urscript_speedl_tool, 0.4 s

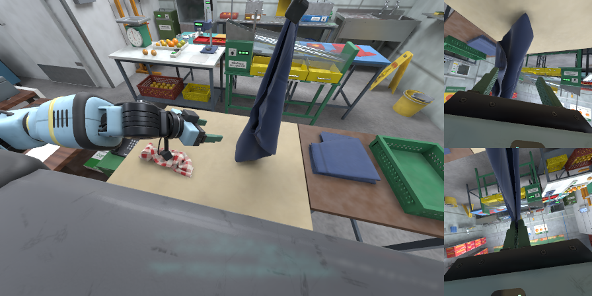R 163 32 449, 18 50 85, -98 0 21, 4. L -38 328 351, 65 57 49, -60 -1 80, 80. Base. Camera 636, 0 77 64, 100 0 0

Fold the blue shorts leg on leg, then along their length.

speedl(in_tool([0.000, 0.000, 0.000, 0.00, 0.00, 0.00]), a=5) # right
rq_move(243) # right
speedl(in_tool([0.000, 0.000, 0.000, 0.00, 0.00, 0.00]), a=5) # left
rq_move(70) # left
set_base([0.000, 0.000, 0.000])
